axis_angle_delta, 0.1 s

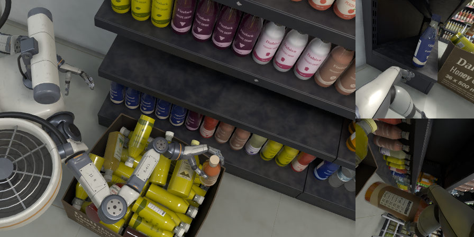R 499 -423 458, 34 -84 -42, 93 36 5, 56, tips 17 17 124, 22 90 125, 4 88 125, -12 85 122, -27 84 110. L 224 252 136, -8 -81 -58, -99 12 -4, 96, tips 15 12 123, 21 -106 124, 4 -106 125, -13 -107 122, -28 -104 102. Camera -1 -782 1838, 30 37 -88, 89 -43 13

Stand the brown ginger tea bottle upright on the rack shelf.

right position: 0.7 2.7 2.6; rotation: -0.02 0.19 0.98 8.2; gripper: 4.2; thumb: 0.2 4.4 -1.7; index: -0.1 -2.6 -0.3; middle: 0.0 -1.7 -0.3; ring: 0.1 -0.7 0.0; little: 0.0 0.1 0.1
left position: 0.0 0.0 0.0
